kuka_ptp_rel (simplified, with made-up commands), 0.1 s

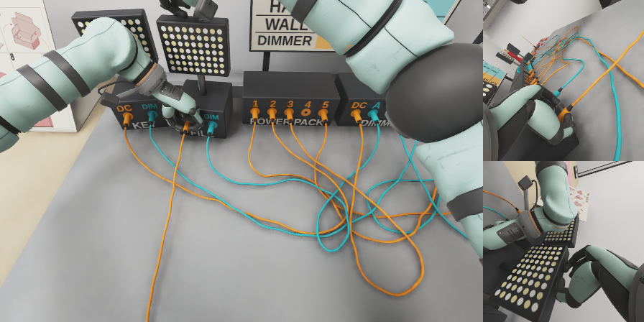R joints 113 22 -47 62 82 -87 7, 685 84 1039, 53 -21 -82, 38 93 1, 4, tips 14 27 89, 15 52 90, 5 37 61. L joints 89 51 -58 71 139 -90 -35, 616 120 836, 2 -1 -100, 12 99 -1, 0, tips 19 -30 90, 16 -47 91, 6 -37 53. Torso joints 114. Base. Head 0 34. Camera 238 1 1205, 62 0 -79, 0 -100 0

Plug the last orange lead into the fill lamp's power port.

R: GRIP(7.3)
L: GRIP(0.0)
